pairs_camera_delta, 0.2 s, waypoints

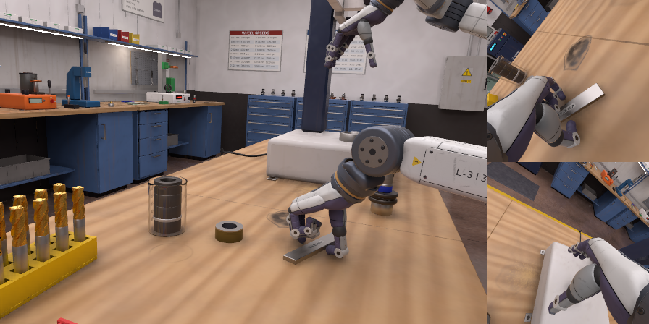R 269 -250 927, -5 98 20, -77 -16 61, 96, tips 15 -12 123, 21 106 124, 4 106 125, -13 107 122, -28 104 102. L 124 154 637, -6 98 20, 71 18 -68, 27, tips 16 -18 107, 16 -76 107, 6 -44 67, -10 -43 59, -22 -40 53. Base. Camera 268, 5 -98 -20

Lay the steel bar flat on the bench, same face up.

R: position x=+0 y=+0 z=+0 | L: position x=+3 y=-24 z=-5 grip=-5 thumb thumb_x=+0 thumb_y=-5 thumb_z=-1 index index_x=+0 index_y=+4 index_z=-1 middle middle_x=+0 middle_y=+0 middle_z=+6 ring ring_x=+0 ring_y=+2 ring_z=+6 little little_x=+0 little_y=+1 little_z=+4 | base forward=+0 left=+0 turn_left=+0.0
